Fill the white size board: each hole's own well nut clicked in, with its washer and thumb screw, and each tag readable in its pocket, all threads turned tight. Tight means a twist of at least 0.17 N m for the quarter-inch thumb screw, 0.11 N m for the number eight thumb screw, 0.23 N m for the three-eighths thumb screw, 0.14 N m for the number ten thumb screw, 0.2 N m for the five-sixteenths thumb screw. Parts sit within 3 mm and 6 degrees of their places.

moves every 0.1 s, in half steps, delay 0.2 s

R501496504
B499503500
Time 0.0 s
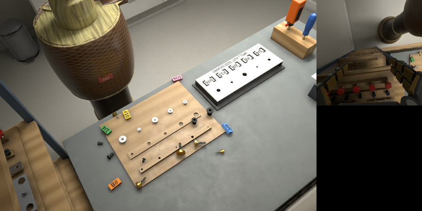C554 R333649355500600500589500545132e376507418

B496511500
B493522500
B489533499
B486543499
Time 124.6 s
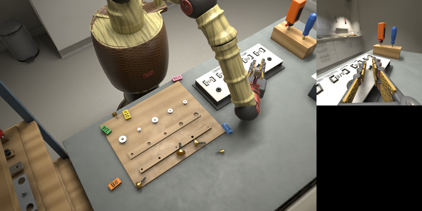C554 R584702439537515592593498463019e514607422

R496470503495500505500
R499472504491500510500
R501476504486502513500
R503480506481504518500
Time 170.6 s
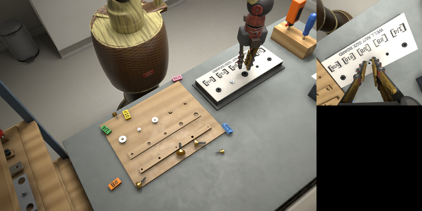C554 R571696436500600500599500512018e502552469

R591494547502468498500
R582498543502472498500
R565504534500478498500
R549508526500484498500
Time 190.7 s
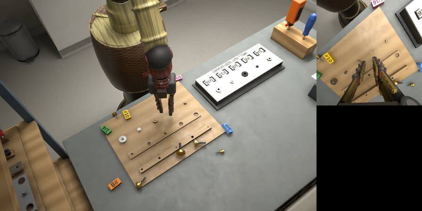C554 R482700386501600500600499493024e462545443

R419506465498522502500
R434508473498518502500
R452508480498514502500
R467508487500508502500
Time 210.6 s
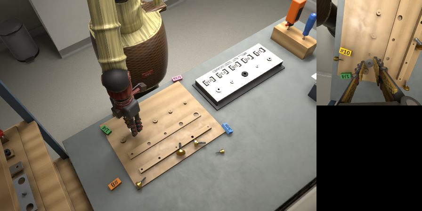C554 R455703371500600499575500434029e449551435

R607488559502476498500
R607488559502476498500
R605488557500474498500
R605488557500474498500
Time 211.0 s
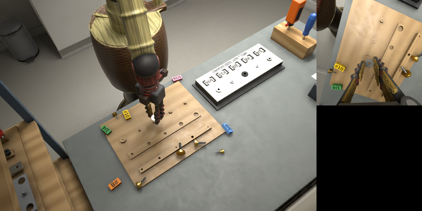C554 R477702382499600500585500447029e459548442

R605490557502476498500
R607488555502476498500
R606488553502476498500
R605486555502474498500
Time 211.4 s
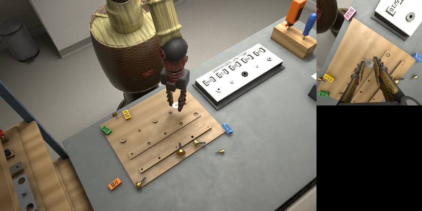C554 R498700394499600499593501463029e469546449

R605488555502474498500
R605488555502474498500
R605488555502476498500
R607488555502476498500
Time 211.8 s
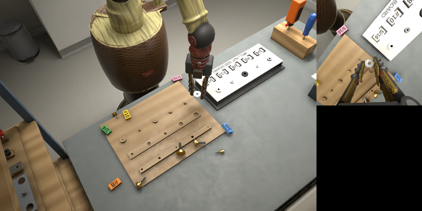C554 R520698405499600499598501480029e479546456

R607488555502476498500
R607488555502476498500
R605488555502476498500
R596490552502476498500
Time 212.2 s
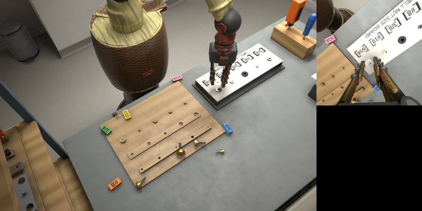C554 R541696417499600499600501497029e489547461

R587494546502478498500
R572500538502482498500
R558506529502486498500
R536510520502492498500
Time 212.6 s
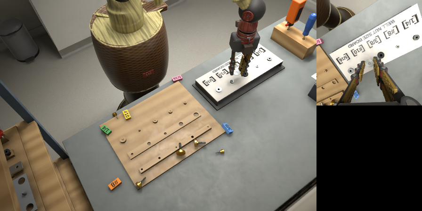C554 R561695428499600499599501513029e498550466

R520510511502496498500
R507510505
R500508502
R498502502
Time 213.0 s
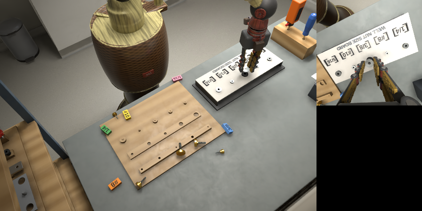C554 R570697432499600500598501520029e504553467

R498498502500500498500
hold
hold
hold
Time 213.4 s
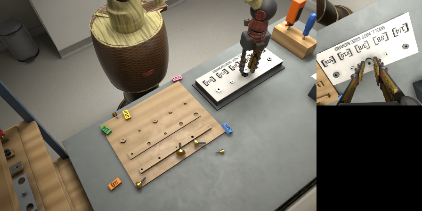C554 R571699432500600500598500520029e505554466

hold
hold
R494496499
hold
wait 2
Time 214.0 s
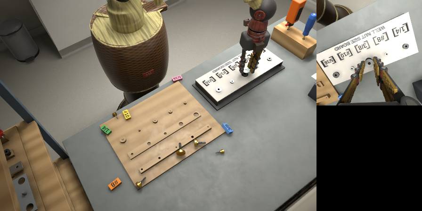C554 R570699432500600500598500520029e505554466

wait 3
R498502500
R498508500
R496516501
R496518501
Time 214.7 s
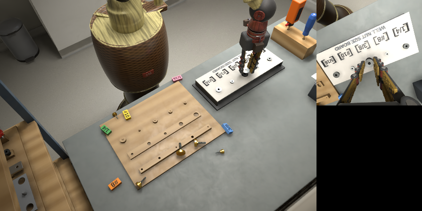C554 R570699432500600500598500520029e505554466

R496514501
R498506500
R498500500
hold
